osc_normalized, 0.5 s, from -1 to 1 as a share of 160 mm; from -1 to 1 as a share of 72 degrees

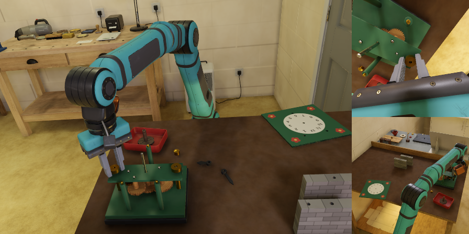R 852 -134 1004, 0 0 -100, 75 -67 0, 25. Base. Camera 1335 164 1453, -83 -21 -51, -19 98 -10

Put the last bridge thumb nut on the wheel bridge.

[-0.002, 0.004, 0.000, -0.001, 0.000, -0.422, 0.99, 0.000, 0.000, 0.000]
